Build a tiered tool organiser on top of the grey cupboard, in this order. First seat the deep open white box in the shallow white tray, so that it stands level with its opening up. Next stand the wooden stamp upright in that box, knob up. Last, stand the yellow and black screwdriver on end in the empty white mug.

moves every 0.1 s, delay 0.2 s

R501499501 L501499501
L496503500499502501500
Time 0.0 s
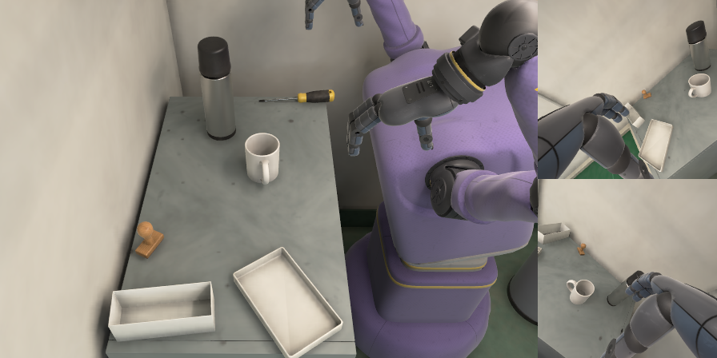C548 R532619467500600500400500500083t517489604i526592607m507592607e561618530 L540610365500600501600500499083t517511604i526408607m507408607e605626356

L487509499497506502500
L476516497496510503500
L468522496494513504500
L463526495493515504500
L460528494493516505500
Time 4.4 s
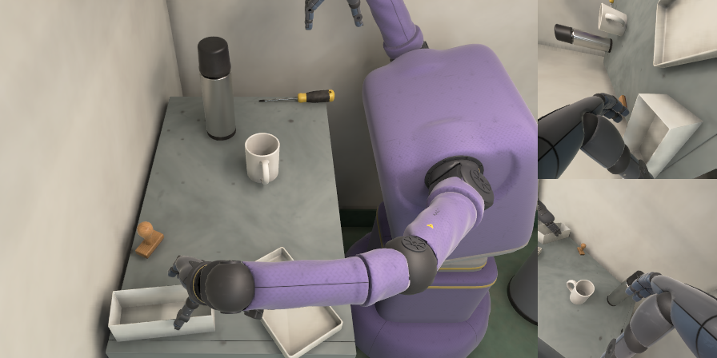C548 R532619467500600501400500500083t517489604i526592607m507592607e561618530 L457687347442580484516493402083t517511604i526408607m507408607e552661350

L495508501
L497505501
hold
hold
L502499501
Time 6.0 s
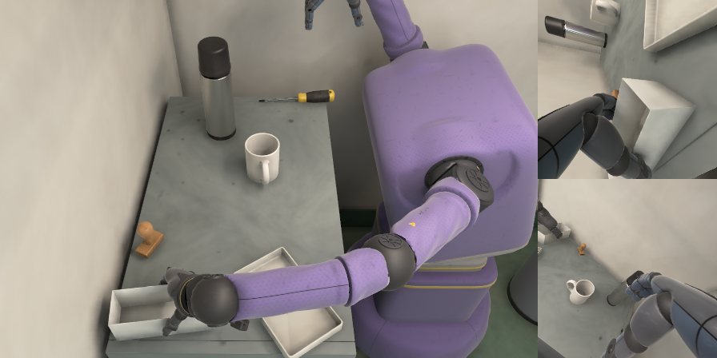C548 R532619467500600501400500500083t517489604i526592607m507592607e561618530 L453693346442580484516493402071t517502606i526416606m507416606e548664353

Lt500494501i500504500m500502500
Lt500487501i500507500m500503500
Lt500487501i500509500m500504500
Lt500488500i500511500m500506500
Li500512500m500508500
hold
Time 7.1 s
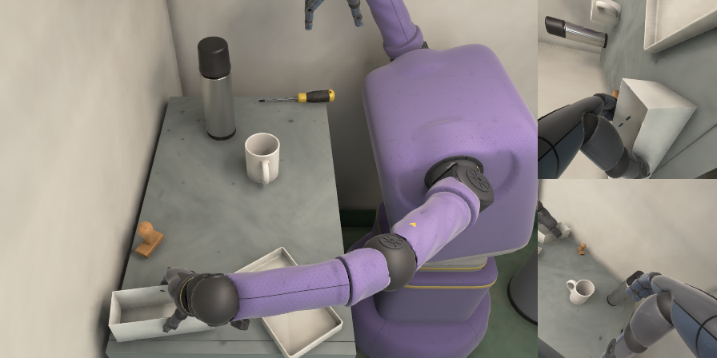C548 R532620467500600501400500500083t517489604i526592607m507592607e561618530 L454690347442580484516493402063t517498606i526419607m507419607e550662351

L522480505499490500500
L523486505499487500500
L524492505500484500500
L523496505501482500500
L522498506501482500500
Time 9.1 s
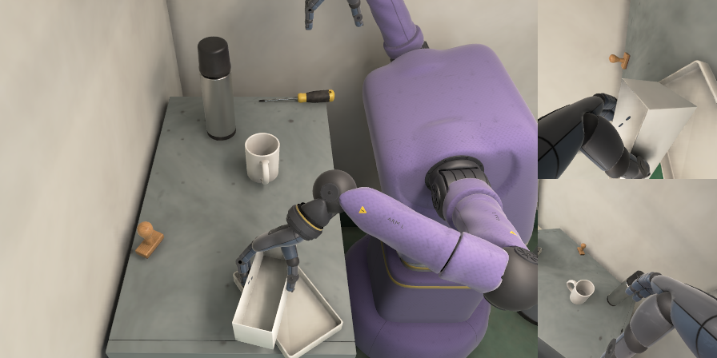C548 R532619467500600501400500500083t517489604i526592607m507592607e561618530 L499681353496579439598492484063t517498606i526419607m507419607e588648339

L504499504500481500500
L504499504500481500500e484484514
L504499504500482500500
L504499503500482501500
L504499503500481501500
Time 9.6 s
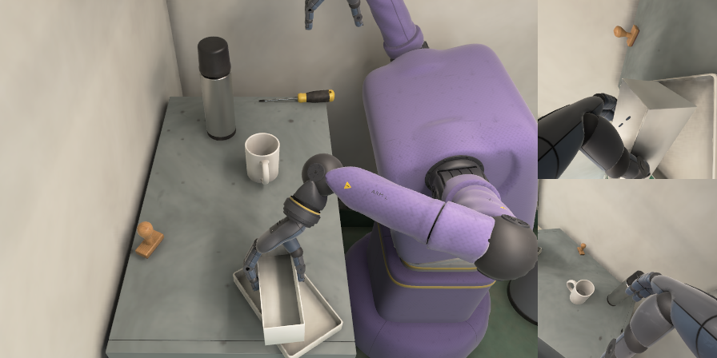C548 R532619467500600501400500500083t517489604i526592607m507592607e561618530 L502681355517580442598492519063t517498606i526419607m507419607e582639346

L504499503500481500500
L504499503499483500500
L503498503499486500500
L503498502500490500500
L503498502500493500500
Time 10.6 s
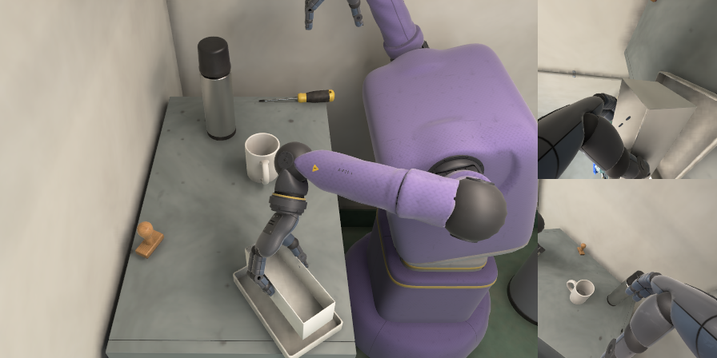C548 R532619467500600501400500500083t517489604i526592607m507592607e561618530 L505682357540579455581493559063t517498606i526419607m507419607e573633355

L501503502500501501500
L501509502499502502500
L501514501499502502500
L500515501
L500514501500501501500
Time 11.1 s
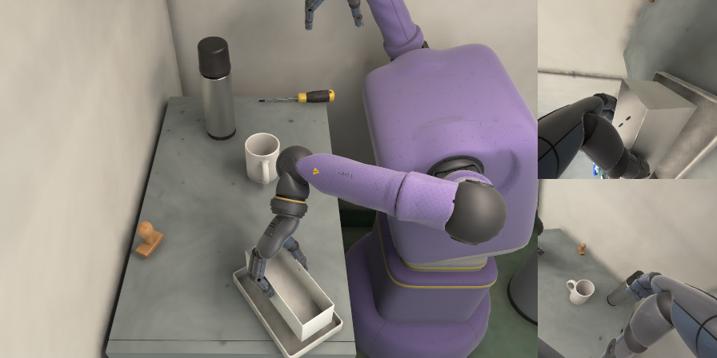C548 R532619467500600501400500500083t517489604i526592607m507592607e561618530 L505686357538580453582495557063t517498606i526419607m507419607e573634354

L501512501
L502508501500500501500
L501504501
hold
L501499501
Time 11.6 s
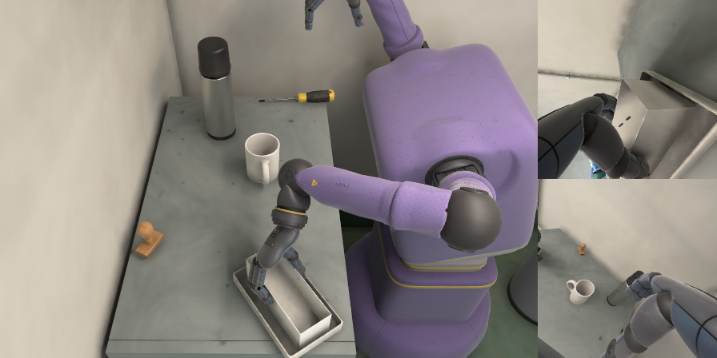C548 R532619467500600501400500500083t517489604i526592607m507592607e561618530 L505692357536580453583496556063t517498606i526419607m507419607e572636353

Lt501489501m500505500
hold
Lt501492501i500507500m500504500
Lt500497500i500502500m500501500
Lt500501500i500499500m500499500
Lt500503500i500497500m500497500
Lt500505500i500495500m500495500
Lt500512498i500489500m500490500
Lt501512498i500491500m500492500
Lt501507499i500496500m500496500
Lt500501500
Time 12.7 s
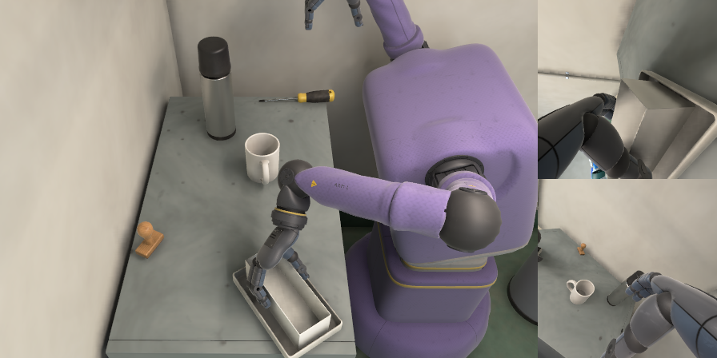C548 R532619467500600501400500500083t517489604i526592607m507592607e561618530 L505692357536580453583496556083t516509604i526409607m507409607e572636353

hold
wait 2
L501490501t500498501i500502500m500502500
L501481501
L500474502500500501500
L497471504501500502500
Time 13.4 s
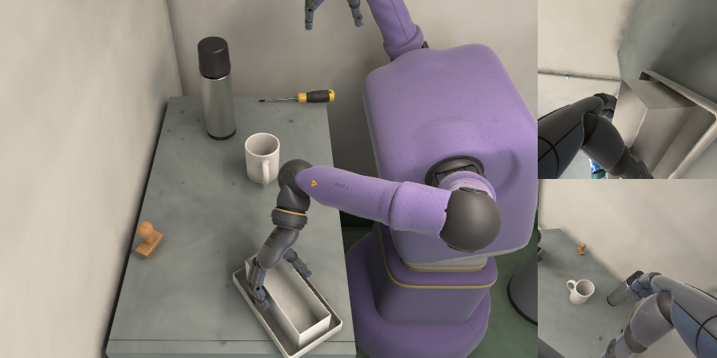C548 R532619467500600501400500500083t517489604i526592607m507592607e561618530 L505690357536580453582496556083t517510605i526410607m507410607e573635354

L491474506503501505500
L485479509506501508500
L478487512508501511500
L473493515510501514500
L471496516511501515500
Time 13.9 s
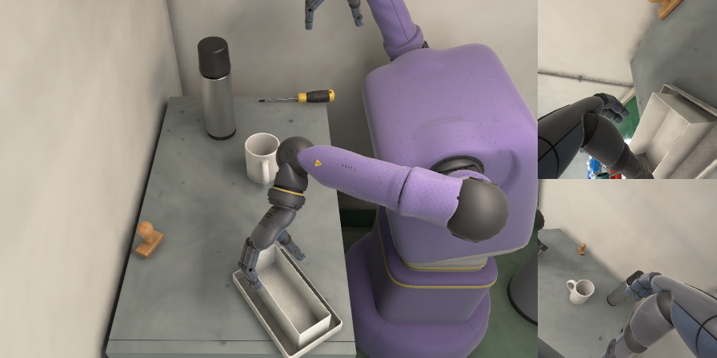C548 R532619467500600501400500500083t517489604i526592607m507592607e561618530 L499678360528586458583499555082t517508605i526411607m507411607e573632356

L472496516511501516500
L471496516511501516500
L471497516511502516500
L471498516511502515500
L470497516512501515500
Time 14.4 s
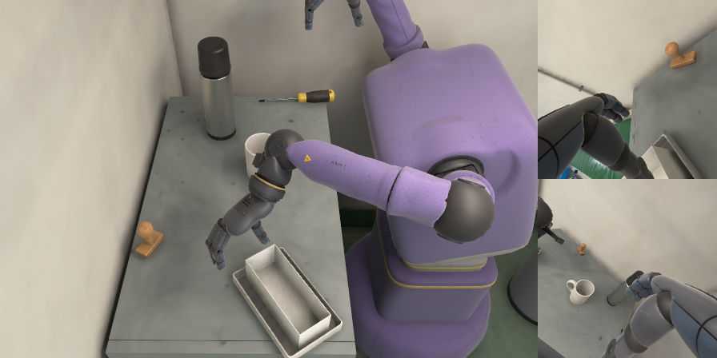C548 R532619467500600501400500500083t517489604i526592607m507592607e561618530 L482676369501597477583512555082t517508605i526411607m507411607e568635356

L467497517512501516500
L465497517511502516500
L461498517511502516500
L458497517511501516500
L459497516510501514500e474515510
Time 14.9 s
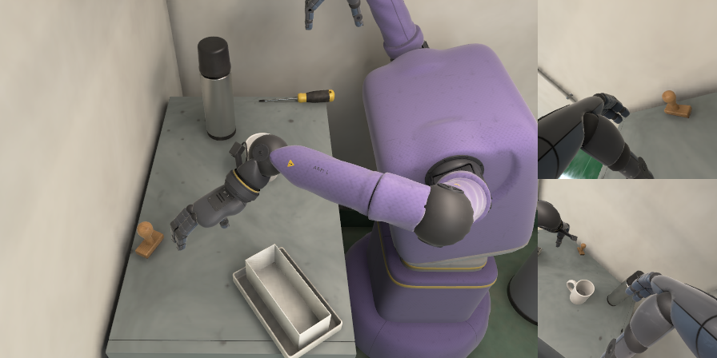C548 R532619467500600501400500500083t517489604i526592607m507592607e561618530 L462676378473596499579523557082t517508605i526411607m507411607e560639358

L464497515509501513500e474521506
L474498510507501510500
L484497506505501506500
L492497505502500504500
L496498503501500502500
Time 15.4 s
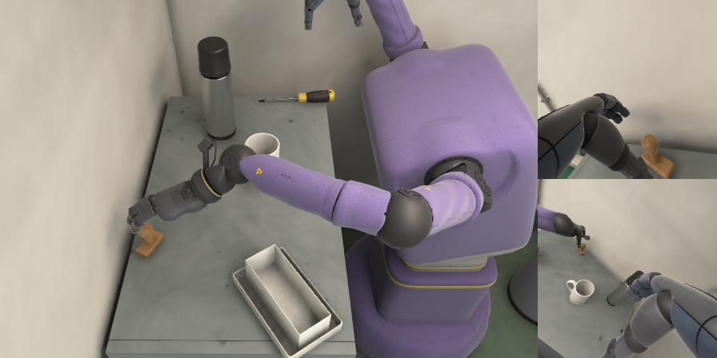C548 R532619467500600501400500500083t517489604i526592607m507592607e561618530 L443675385453587515574530560082t517508605i526411607m507411607e550645361

hold
L501498501
hold
L501499501
hold
hold
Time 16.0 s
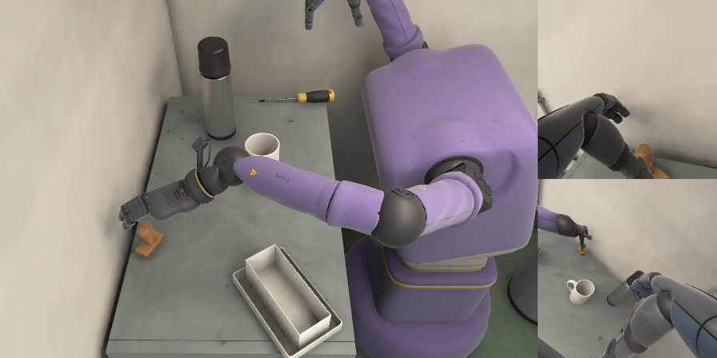C548 R532619467500600501400500500083t517489604i526592607m507592607e561618530 L440675386451585517574531560082t517508605i526411607m507411607e549646362

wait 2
L500504501t500487501i500512500m500512500
L498510501
L496516501t500489500i500511500m500511500
L495518502500499501500t500493499i500511500m500511500e490513501
L495517502t500492499i500510500m500510500e488517500
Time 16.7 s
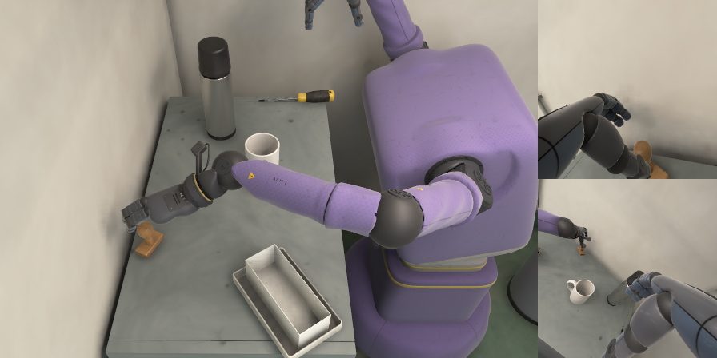C548 R532619467500600501400500500083t517489604i526592607m507592607e561618530 L439680386451585516574531560059t517496606i526422607m507422607e548647362

L496515502t500498500i500502500m500501500e490514501
L497510502t500493499i500505499m500502499
L498506503t500499500i500501500m500501500
Lt500495500i500506500m500504500
L501500501t500499500i500503500
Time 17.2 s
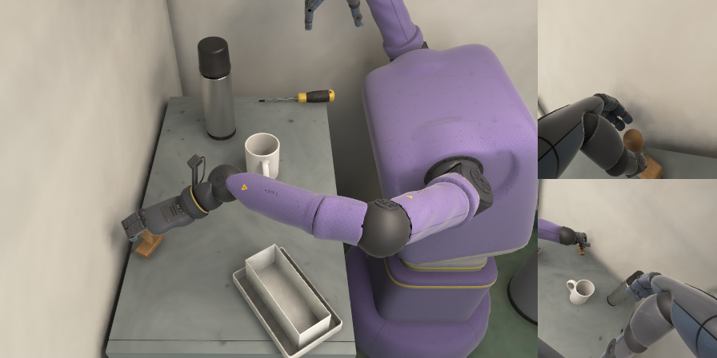C548 R532619467500600501400500500083t517489604i526592607m507592607e561618530 L436687386450585516573531561044t517489605i526429606m507429606e545653362

Lt500495500i500503500
Lt499500500i500501500
Lt500495500i500506500m500506500
Lt500489500i500512500m500512500
Li500512500m500512500
Lt500489500i500511500m500511500
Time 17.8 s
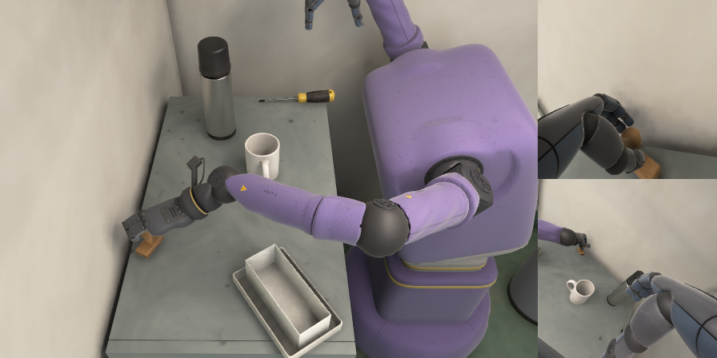C548 R532619467500600501400500500083t517489604i526592607m507592607e561618530 L436688386450585516573532561031t517483606i526437607m507437607e545653362

Lt500497499i500503499m500502499
Lt501487496i500508496m500504497
Lt502477492i500514493m500507496
Lt503475492i500516493m500508497
Lt503475492i500517493m500510497
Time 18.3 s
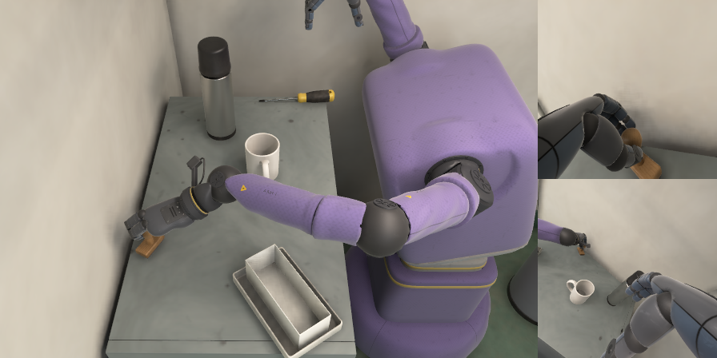C548 R532619467500600501400500500083t517489604i526592607m507592607e561618530 L436688386450585516573531561023t516480605i526441606m507441606e545653362

hold
hold
L505490497
L510481492
L516475488500498500500
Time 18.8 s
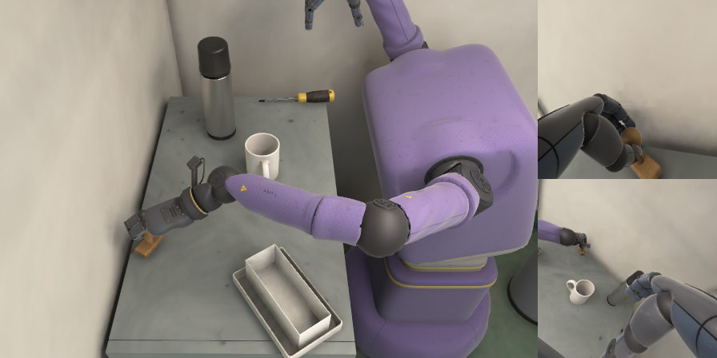C548 R532619467500600501400500500083t517489604i526592607m507592607e561618530 L437687386450585516573532561022t516480605i526442606m507442606e545652362

L521473486500496500500
L526475486500492500500
L530478486500489500500
L532482487500485500500
L533486488500483500500
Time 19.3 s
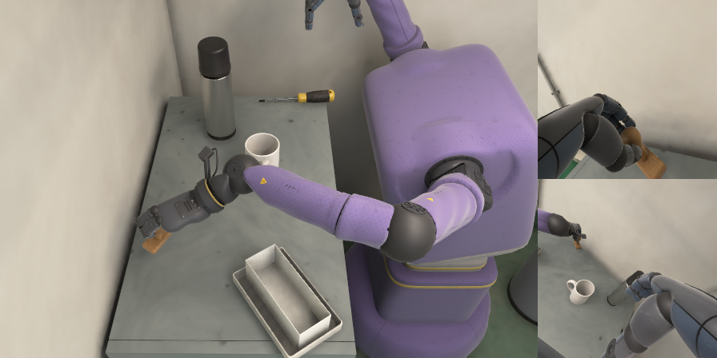C548 R532619467500600501400500500083t517489604i526592607m507592607e561618530 L448674378448585511566531569022t516479605i526442606m507442606e555647355

L534487489499482500500
L535488489499482500500
L534489489500482500500
L534490488500482499500t505476492e506496499
L533492488500482499500
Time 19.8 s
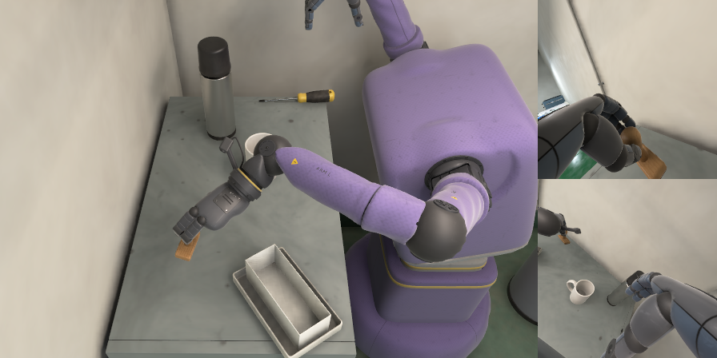C548 R532619467500600501400500500083t517489604i526592607m507592607e561618530 L466668371447585493539531586022t516479605i526442606m507442606e563642353

L533494489500481500500
L532496490500481500500
L532497490499482500500
L532498489499482500500
L532498488500482500500e508489505
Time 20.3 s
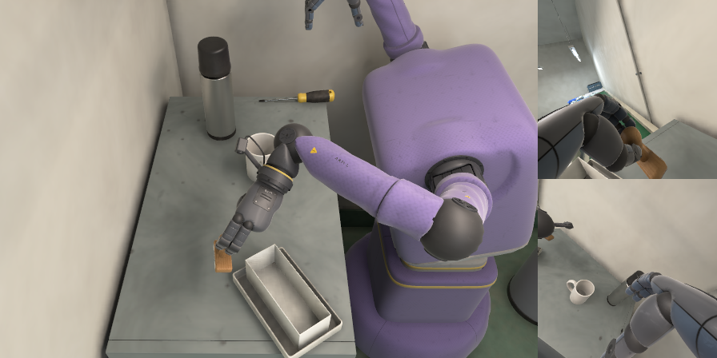C548 R532619467500600501400500500083t517489604i526592607m507592607e561618530 L484666363453585476507531595022t516479605i526442606m507442606e568640352

L532497488500482499500e512482509
L532496489500482500500e512481511
L529497490500483500500e510484510
L525498491500485500500e508487509
L519498494500490500500e505491508
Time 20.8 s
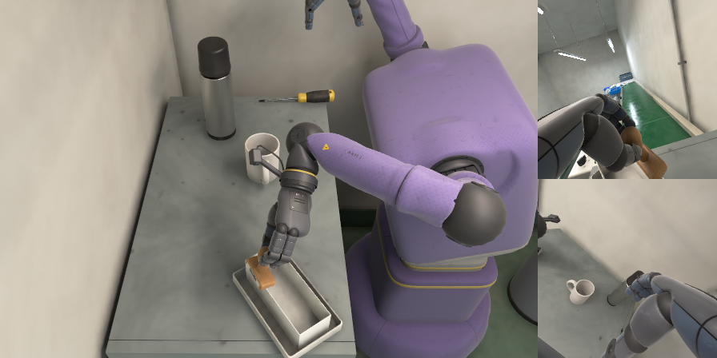C548 R532619467500600501400500500083t517489604i526592607m507592607e561618530 L501666356463585462476531592022t516479605i526442606m507442606e575632355

L512498497500494499500e503494506
L507498499500496499500e499496504
L504498500
L503498500500499500500
hold
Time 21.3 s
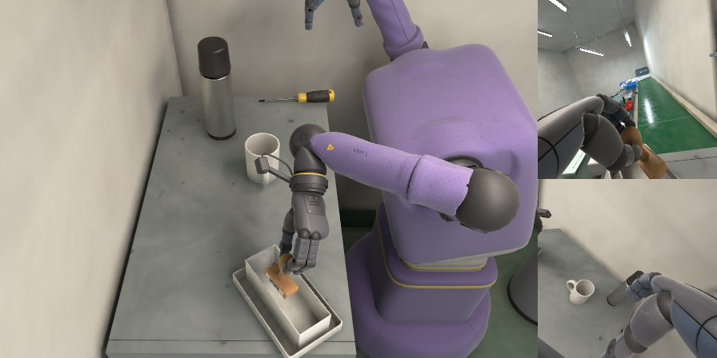C548 R532619467500600501400500500083t517489604i526592607m507592607e561618530 L507666354469585458465531589022t516479605i526442606m507442606e577629357

hold
hold
L501500501501498497500
L500502502503496494500
L498504503504495492500
L498507503504495490500
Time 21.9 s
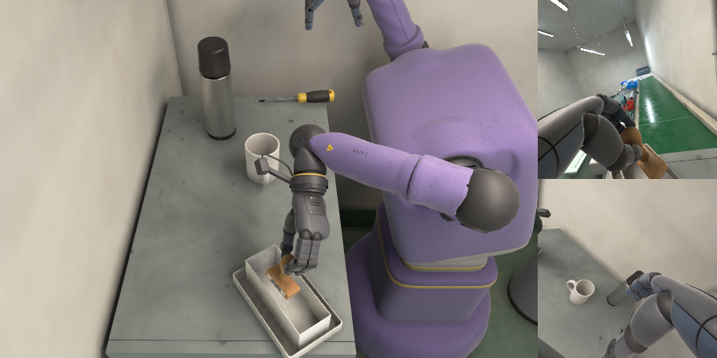C548 R532619467500600501400500500083t517489604i526592607m507592607e561618530 L507666354473587458464531588022t516479605i526442606m507442606e576629358

L499514502504496491500
L500520501503496493500
L500524501502497496500
L501526501501499498500t506476492
L501524501
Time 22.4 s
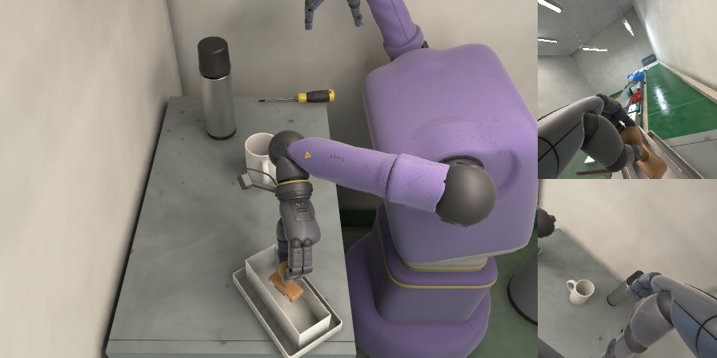C548 R532619467500600501400500500083t517489604i526592607m507592607e561618530 L506675354490592463461531587022t516479605i526442606m507442606e568631360

L501519501
L501512501
L502506501
L502501501
hold
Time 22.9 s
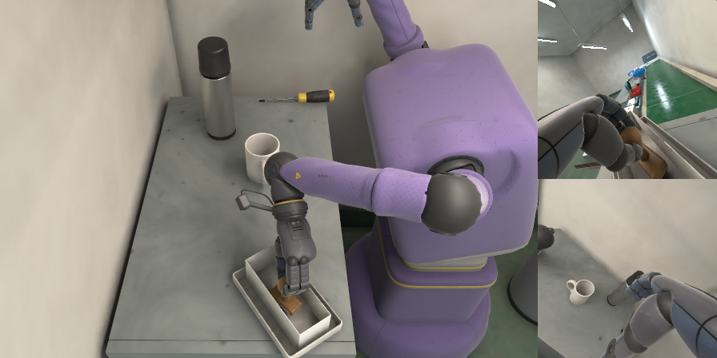C548 R532619467500600501400500500083t517489604i526592607m507592607e561618530 L506686354491593463462531587022t517480605i526442606m507442606e566634359

hold
Lt502487497i500509497m500505499
L501498501t499500500i500501500m500501500
Lt500502500i500498500m500498500
Lt500504500i500496500m500496500
Lt501509500i500489500m500489500
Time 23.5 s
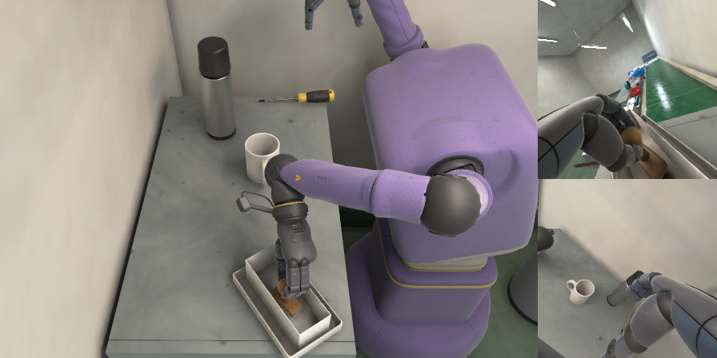C548 R532619467500600501400500500083t517489604i526592607m507592607e561618530 L506686354491593463462531587025t517482606i526441607m507441607e566634359

Li500489500
Lt500505500i500493500m500494500
Li500498500
hold
Lt500499500
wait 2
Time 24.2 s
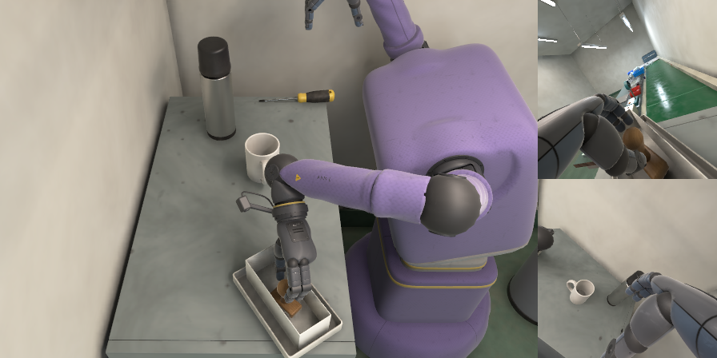C548 R532619467500600501400500500083t517489604i526592607m507592607e561618530 L506686354491593463462531587042t517489606i526431607m507431607e566634359

R497507506500504499500t500510501i500489500m500489500 L501491501
R492516510501508499500t500507502i500495501m500497501 L501483501
R486525514502511498500t500503501i500497500m500497500e490507511 L501476501
R483531516503514497500t500504500i500496500m500496500e490507512 L500470500500501500500
R481535518503515496500i500497499m500497499e487509512 L499464498500504499500
R480537519503516497500t500504500i500496500m500496500e485510512 L498461496500507499500
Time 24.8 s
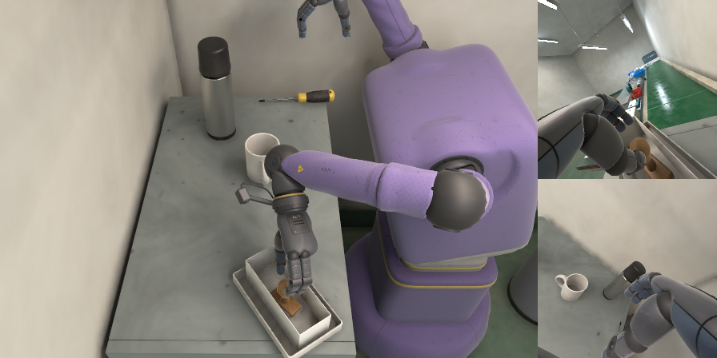C548 R526630472504600503401503517075t517495606i526586607m507586607e558620534 L506677354491593464462530587042t517489606i526431607m507431607e568631360

R479539520503517497500t500503500i500498500m500499500e485512510 L496463494500509498500
R479538520503518496500t500515501i500488500m500494500e486512508 L496466493500510498500
R479538520503517496500t500505501i500496500m500498500e485513506 L496473494500508498500
R481536520503517497500t500514500i500490500m500495500e489509505 L498479496500506499500
R485534520503517497500t500492499i500503500m500503500e494505503 L499489499
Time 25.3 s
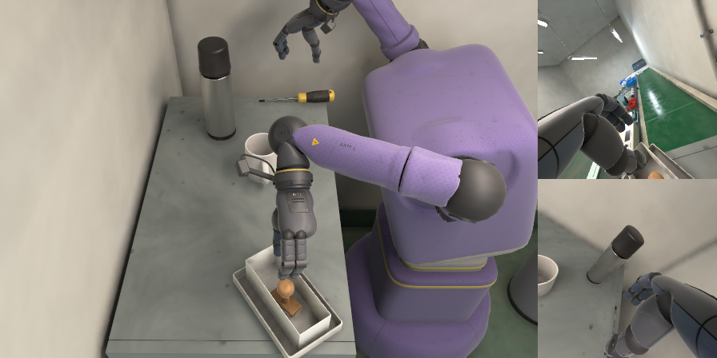C548 R515651483512599506412508547055t517507607i526578607m507578607e550626540 L504659351489593466477531592042t517489606i526431607m507431607e574627361

R489530519503517496500e493506502 L501496500500501500500
R495524518503517496500e492508501
R500520518504517497500e495505501
R505516518504517497500e500500501
R508513518503517496500e503498502
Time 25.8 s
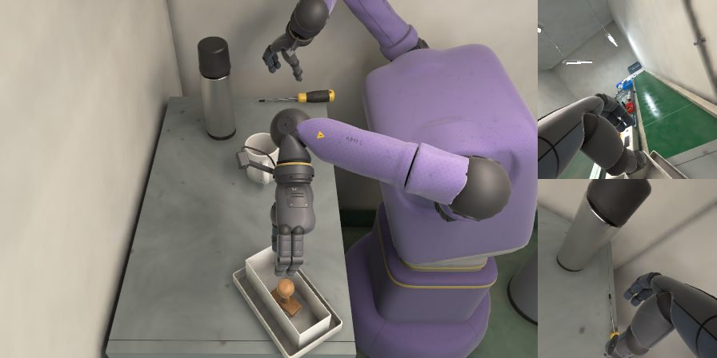C548 R509667493521597507433509573065t517500606i526580607m507580607e548628542 L503657350489594467480531593042t517489606i526431607m507431607e575627361

R508513518503517496500e503498502
R508514518503517497500e502498501
R509513518503517497500e501499502
R508513518503517496500e499501502
R508514518503517496500e498502502
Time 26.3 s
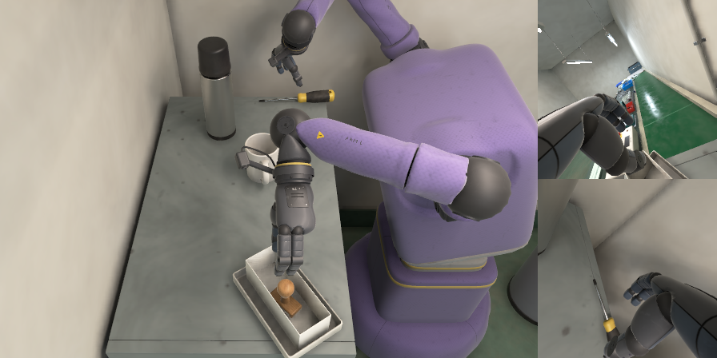C548 R514675502529595504461508592066t517499606i526581607m507581607e550626543 L503657350488594467480531593042t517489606i526431607m507431607e575627361

R508513517503517497500e497503503
R507512516503515497500e497504504
R507511514503513497500e496504504
R505507510502510498500e496504503
R504504507501506499500e497503502
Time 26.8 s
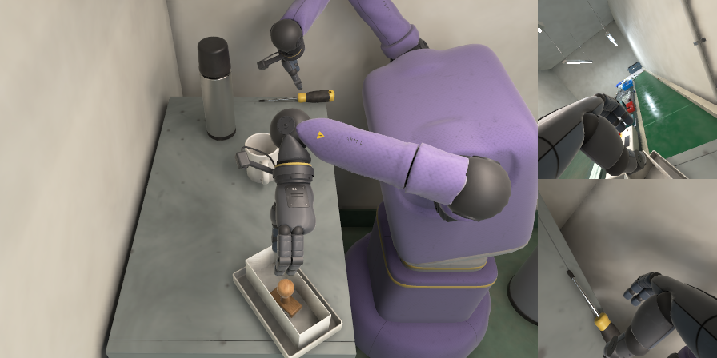C548 R517683511536593500490504599066t517499606i526581607m507581607e550627546 L503657350489594467480531593042t517489606i526431607m507431607e575627361

R502502504500503499500
R502500502
R502499502500501500500
hold
R501499501
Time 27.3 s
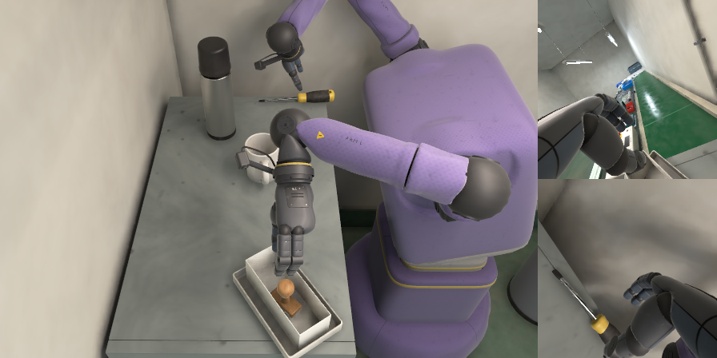C548 R518684512538593498497503600066t517499606i526581607m507581607e549628547 L503657350488594467480531593042t517489606i526431607m507431607e575627361

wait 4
R502498501 L501498500
hold
L501499500
hold
hold
R503506500t500505500i500495500m500495500
R505513500t500511500i500489500m500489500
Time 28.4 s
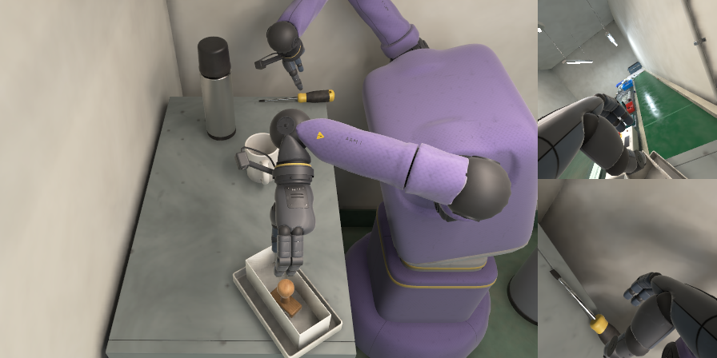C548 R518684513538593498497503600066t517499606i526581607m507581607e550627547 L503657350488594466480531593042t517489606i526431607m507431607e575627361

R506519500t500511500i500489500m500489500
R506522500t500510500i500490500m500490500
R506521500t500503500i500497500m500499500
R505519500t500512499i500491498m500495499
R504514500t500502500i500498500m500498500
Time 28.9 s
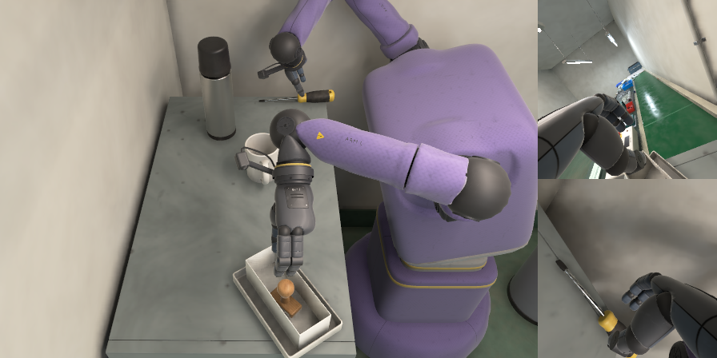C548 R521694512538593498497503600042t517511606i526569607m507569607e547630548 L503657350488594467480531593042t517489606i526431607m507431607e575627361

R503509501t500508499i500492498m500495499
R502504501t500498500i500501500m500501500
Rt500498500
hold
hold
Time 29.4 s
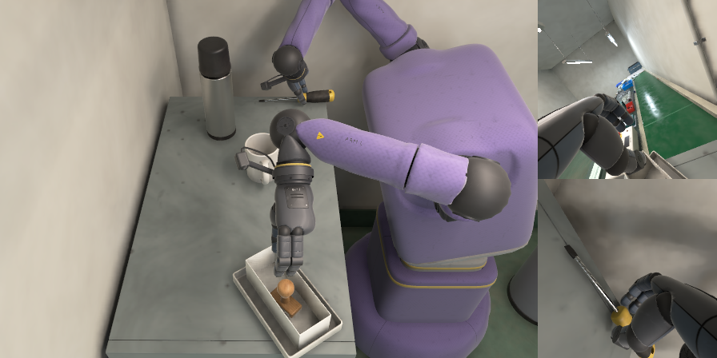C548 R522700512538593498497503600032t517517605i526565606m507565606e545632548 L503657350488594467480531593042t517489606i526431607m507431607e575627361

Rt500506500i500494500m500494500
Rt500512500i500488500m500488500
Rt500512500
Rt500502500i500499500m500499500
Rt502512496i500495497m500499498
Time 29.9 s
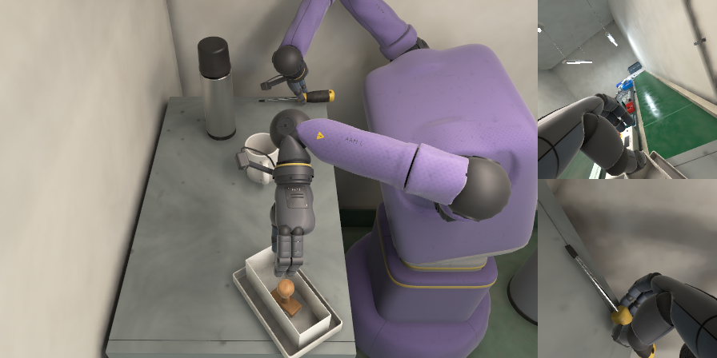C548 R522700512538593498497503600022t516521606i526559607m507559607e545632548 L503657350488594467480531593042t517489606i526431607m507431607e575627361

Rt503523492i500488494m500495497
Rt504527489i500482492m500491496
hold
Rt504526490i500480492m500488497
hold
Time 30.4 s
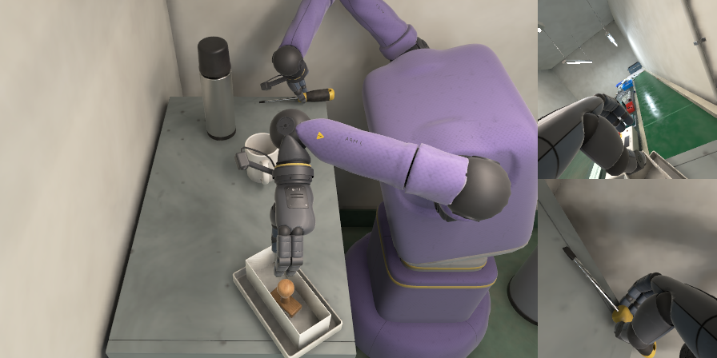C548 R522700512538593498497503600019t516524605i526559606m507559606e545632548 L503657350488594467480531593042t517489606i526431607m507431607e575627361

hold
R501489501m500490497e503496497
R501479500
R500473497498498502500
R498472493497496504500
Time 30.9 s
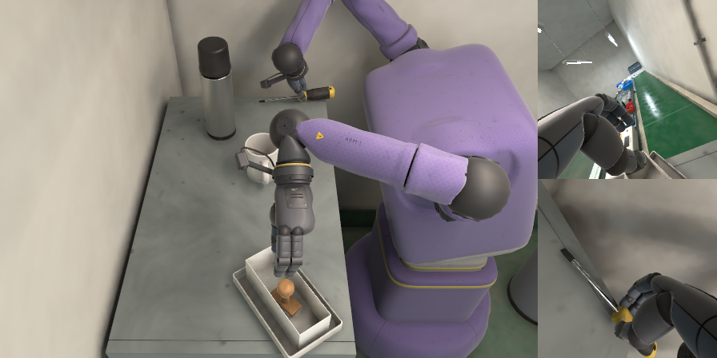C548 R522695512537593498497503600019t516524605i526558606m507558606e547629548 L503657350488594466480531593042t517489606i526431607m507431607e575627361

R495473488495494506500
R493477483493492508500
R491481479492490510500
R490483477491489511500
R490484477490490511500
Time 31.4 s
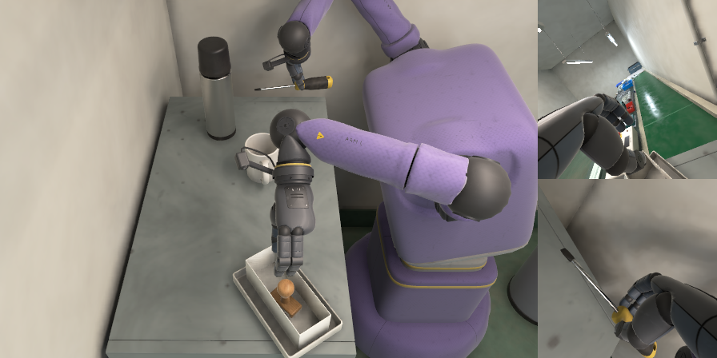C548 R518683504526596492483512598019t516524605i526558606m507558606e552625547 L503657350488594466480531593042t517489606i526431607m507431607e575627361

R490485477490490511500
R490485477491489511500t506526490e497503500
R490485477491489511500e495505501
R489486478490490511500
R490485478490489512500
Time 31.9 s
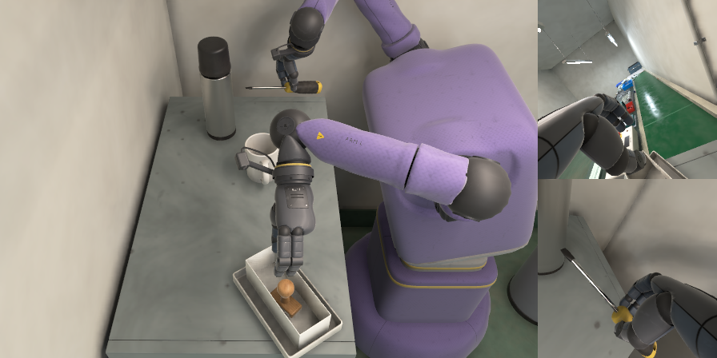C548 R511675490509597479460523589019t516524605i526558606m507558606e552625546 L503657350489594467480531593042t517489606i526431607m507431607e575627361

R490485477490489512500e493506502
R490486477490490511500e488510502
R489486478490490511500e486513502
R489485478491489511500e488512501
R489486478491489511500
